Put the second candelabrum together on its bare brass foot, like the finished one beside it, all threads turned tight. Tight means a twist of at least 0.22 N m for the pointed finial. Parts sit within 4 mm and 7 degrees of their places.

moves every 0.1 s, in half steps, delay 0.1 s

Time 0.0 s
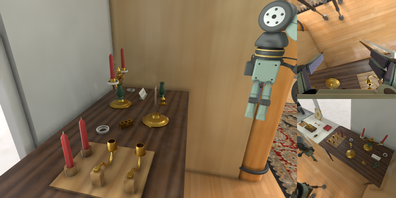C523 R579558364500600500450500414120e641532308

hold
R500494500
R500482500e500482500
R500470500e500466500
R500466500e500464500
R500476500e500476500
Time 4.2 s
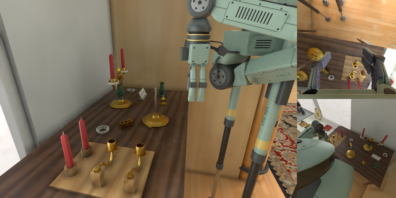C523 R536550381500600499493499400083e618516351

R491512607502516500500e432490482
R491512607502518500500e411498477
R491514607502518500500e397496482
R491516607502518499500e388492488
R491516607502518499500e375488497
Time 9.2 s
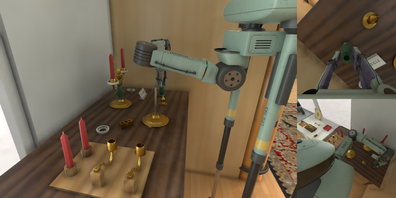C523 R523589527500600500423500436032e497529441

hold
hold
R500496500500500500491
R500484500e502488499
R500470500e505478497
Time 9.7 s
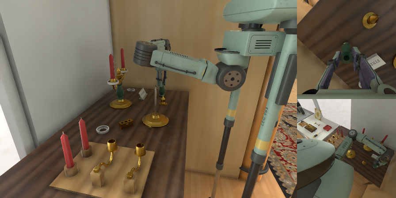C523 R523589527500600500423500436032e497529441

R500460500
R500460500
R500474500
hold
hold
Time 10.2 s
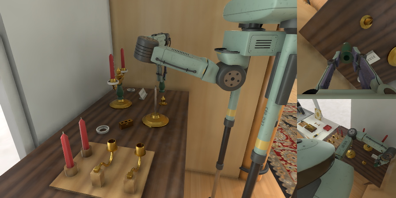C523 R523580527500600500423500436032e499524440

hold
hold
R493486488
R482470473
R468460453
R460458435500502500500e502482431
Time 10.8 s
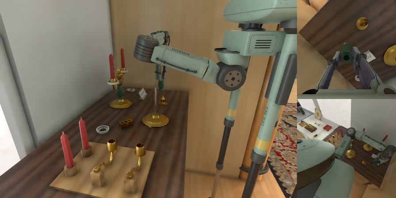C523 R521576523500600500423500436032e499523437

R454456425
R451454421
R456456416
R461456413e516492415
R472456411e521490419
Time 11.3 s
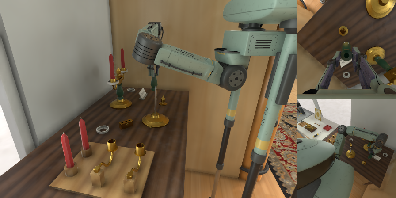C523 R509564502500600501423501436032e500521415

R477454406498502500500e524496417
R485456406e527498420
R492458406e533496422
R496456406e546482418
R500456405e559472417
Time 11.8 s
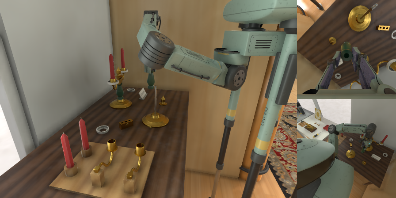C523 R504553476500600501422501437032e507520392

R504456404498502500500e558482421
R506458407e560484428
R506464421e562478439
R507470434e553486451
R505478454
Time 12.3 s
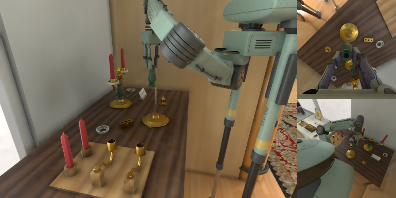C523 R506542452500600500422500438032e524514371

R503488472500500500500
R501494488
hold
hold
hold
hold
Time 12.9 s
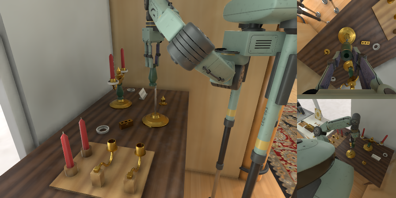C523 R506540447500600500422500438032e528515367

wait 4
R500486500
R500474500
R500480500
R502492499
hold
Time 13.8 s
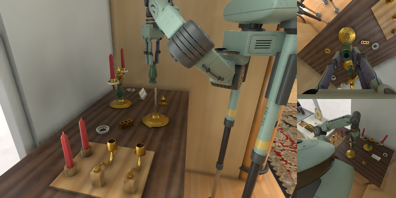C523 R506536447500600500422500438032e528513368

hold
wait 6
R500500500502500500500
hold
R500498500
hold
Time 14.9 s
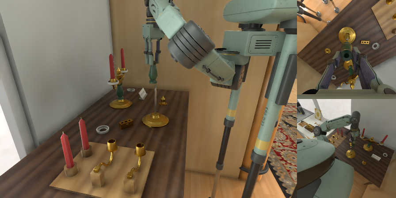C523 R506536447500600501422501438032e529514367

hold
R503500497
R504500491
R507500489
R507498489
R506498491e514494491
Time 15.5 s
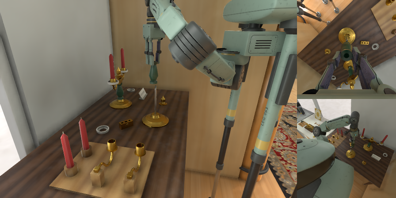C523 R507536445500600501422501438032e530514366

R506500491e519488490
R506500491e516490492
R506502491e514494491
R504504493e516494492
R504506493e516494492
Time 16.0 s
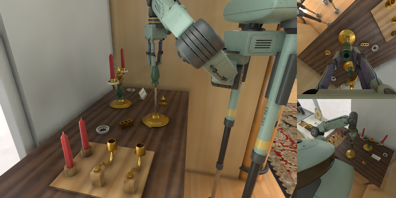C523 R509537443500600501422501438032e534513363

R503508497e510496494
R502508499
R500510500
R500510500
R500510500
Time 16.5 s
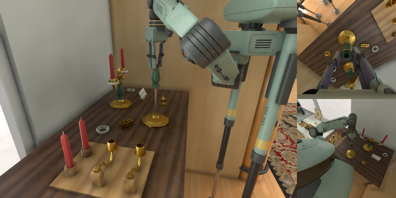C523 R510539442500600501422501438032e536512362

R500510500
R500510500
R500510500
R500510500
R500510500
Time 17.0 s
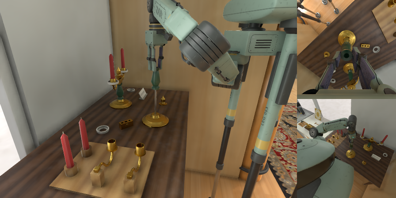C523 R509543442500600501422500438032e536514361

R500506500
R500502500
hold
hold
R500502500
R500516500
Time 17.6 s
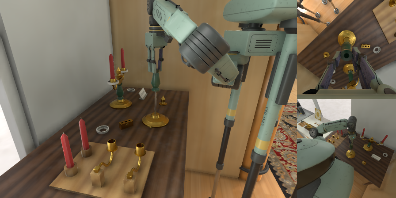C523 R509544442500600501422501438032e535515361

R500536500
R500556500
R500570500e501530488
R500574500e500530490
R502574499e501534486
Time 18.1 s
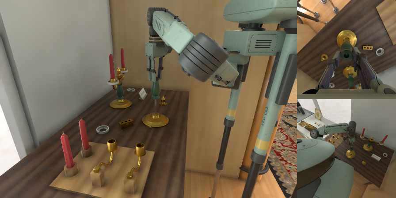C523 R509556442500600501422501438033e535521359

R500568498
R500560500
R500544502
R500524500
R502510500
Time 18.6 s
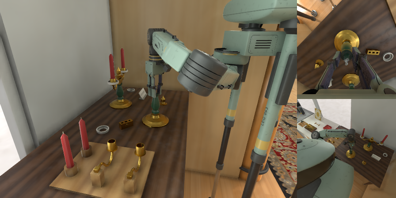C523 R509574442500600501422501438033e534529356

R502502500
hold
hold
R500500500500500500516
hold
hold
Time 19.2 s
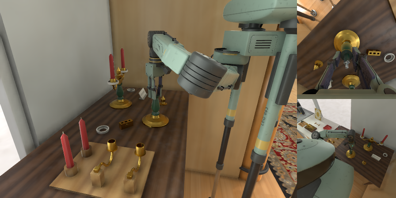C523 R510576442500600501422500438033e534530356

hold
hold
hold
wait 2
R500478500
R500454500
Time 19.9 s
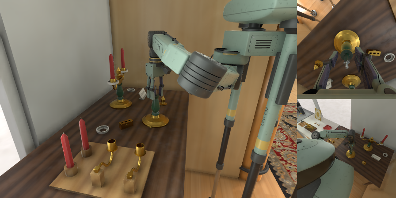C523 R510575442500600501422500438049e534530356

R500432500e504462509
R496422499500500500539e503458515
R483424504e495460519
R467446511
R442498517498502500500
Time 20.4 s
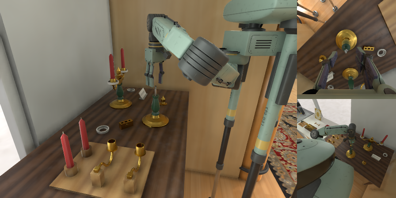C523 R508558442500600501422500438057e535522359

R423546521
R421572512500502500500
R424578498500502500500e473540508
R431582477500502502500e491540494
R440580457500502502500
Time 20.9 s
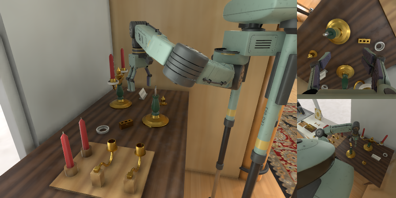C523 R489568445501600500421501439088e525527364

R450580441500502502500
R458578436500502502500
R468572445500502502500e523542473
R479564460e519530480
R488550474
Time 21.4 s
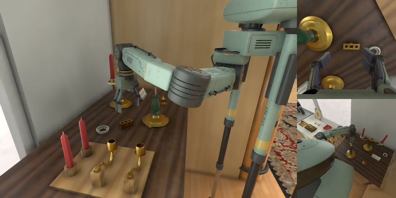C523 R476589431501600500419501441088e528539358

R494532490
R499516498
hold
hold
hold
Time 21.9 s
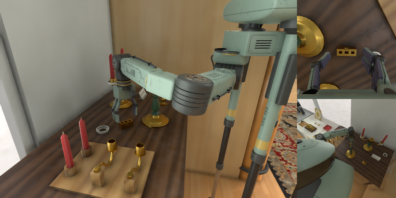C523 R475597428500600500419500441088e530543357

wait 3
R498512501
R497526503500502500500
R497536503
R498536501500500500488
R500530500500500500500
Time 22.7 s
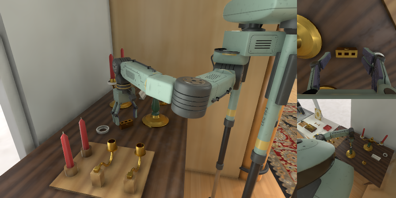C523 R474602428500600500419500442088e529546357

R500520500
hold
hold
R500500500500500500481
hold
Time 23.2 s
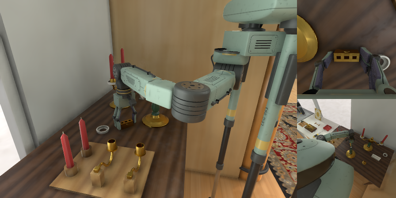C523 R474606428500600500419500442076e529549357

hold
hold
hold
hold
hold
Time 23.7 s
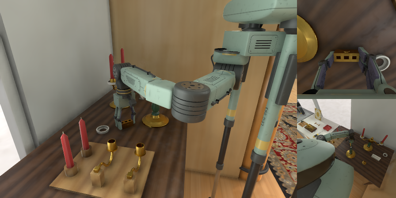C523 R474606428500600500419500442064e529549357

R500500500500500500490
R500498500
R500484500
R500470500e502476499
R500460500
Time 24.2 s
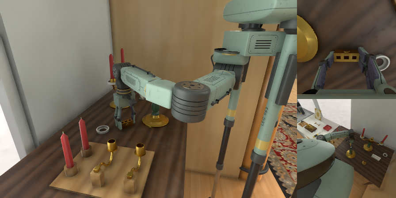C523 R474605428500600500419500442064e529548357

R500458500
R500472500
hold
R500498500
hold
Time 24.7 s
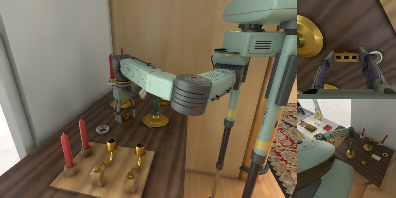C523 R474598428500600500419500442064e529544357

R500494500
R502476500500492500500
R504454501500484500500
R513432505500476500500
R522418509500468500500e505450503
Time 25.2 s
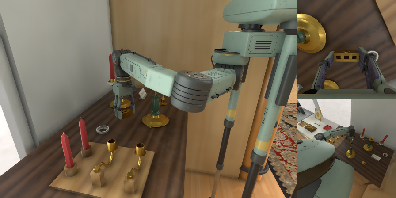C523 R475591428500600500424500435064e529541357

R532416514500462500500e510444502
R541424518500462500500e511446505
R548432522500462500500e513450505
R556436526500462500500e516450504
R563442529500462498500e518450504
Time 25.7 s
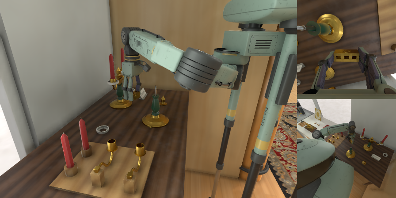C523 R486570433499600500451499413064e532528358

R569448531500464498500e519450507
R569456531500470498500e519456507
R563466529500478500500e517462506
R546476521500488500500e511474505
R530486513e505486503
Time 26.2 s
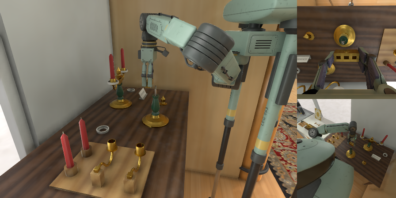C523 R503558441499600499477499403064e537515360

R513494505
hold
R500498500
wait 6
R502498500
R506498499
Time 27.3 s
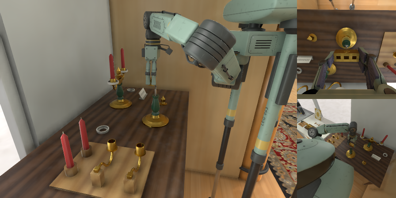C523 R506557443500600500478500403064e538513360

R511500496
R513500497
R511500498
R509502498
R509504498
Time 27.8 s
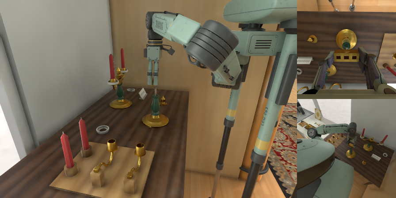C523 R508558442500600500478500403064e539513359

R506506499
R502510500
R500510500
R500510500
R500510500
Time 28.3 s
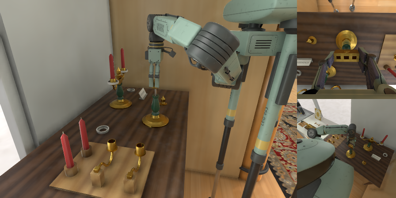C523 R509560442500600500478500403064e540515358

R500510500
R500508500
R500508500
R500510500
R500510500
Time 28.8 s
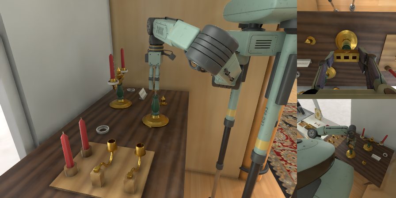C523 R509563442500600500478500403064e539516358

R500508500
R500508500
R500510500
R500510500
R500508500
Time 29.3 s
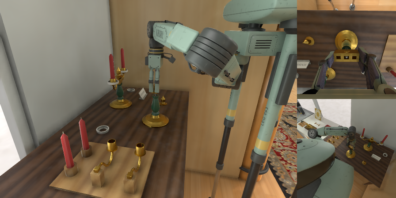C523 R509567442500600500478500403064e539517357

R500508500
R500510500e503500497
R500510500e503500497
R500510500e500502498
R500510500e500502498
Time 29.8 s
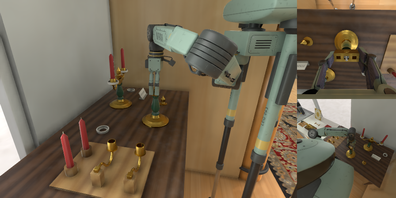C523 R509570442500600500478500403064e539518357

R500508500
R500504498
R500498500
hold
R500498500
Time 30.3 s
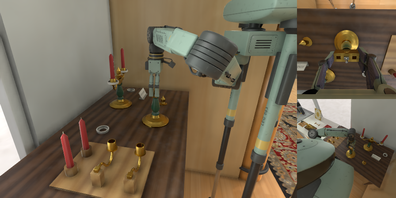C523 R509571442500600500478500403064e539519357

hold
hold
hold
R500500500500500500514
hold
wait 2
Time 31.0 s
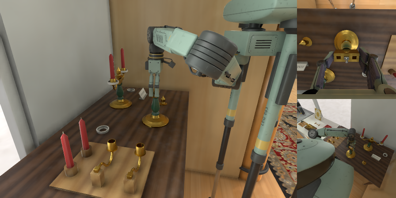C523 R509571442500600500478500403072e539519357

hold
hold
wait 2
R502480500
R500458498500500500474
R499438498
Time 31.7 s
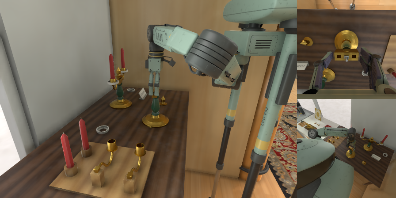C523 R509568442500600500478500403078e539518357

R492430492
R469450468
R446478442e518510484
R438506426498500500500e522524476
R445520421e523532475
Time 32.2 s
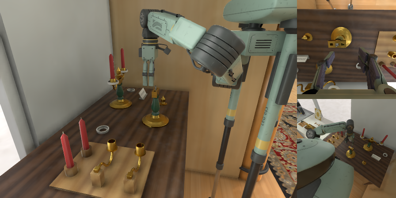C523 R501556433500600500478500403064e542516356

R459528414498500501500e536530470
R469530406e559506469
R482530403498500501500e565504470
R491530401496500501500e561520469
R497530401e566512475
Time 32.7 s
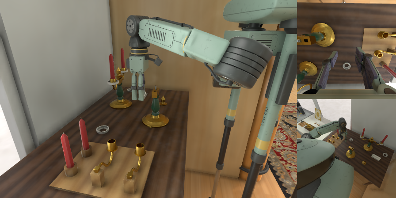C523 R493564408500600498477498403052e554522348

R503528402496498501500e573496480
R507528403e566506483
R507530403498500501500e560524481
R506536405498500501500e551532483
R507536411e542530487
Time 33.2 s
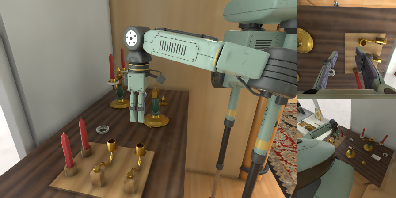C523 R494572381499600497478496402052e572526342

R506538423e535528490
R505538444
R502532467
R502522484
R501510496
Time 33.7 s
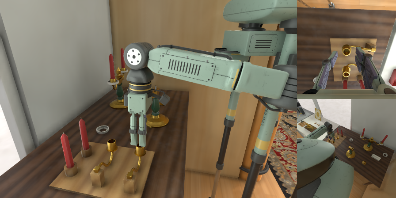C523 R495582365499600496478496402052e580534339

R500504500498500500500
hold
hold
hold
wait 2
R496512501
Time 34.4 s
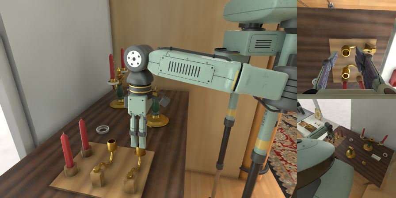C523 R495583365499600495478495403052e580534339

R494526501500502500500
R496538501
R498538501500500502490
R500532502e502512499
R500520498
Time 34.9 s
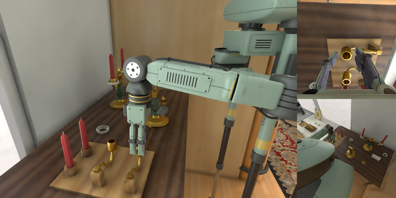C523 R494591365499600495478495403050e580538339

R500508498
hold
R500500500500502500474
hold
hold
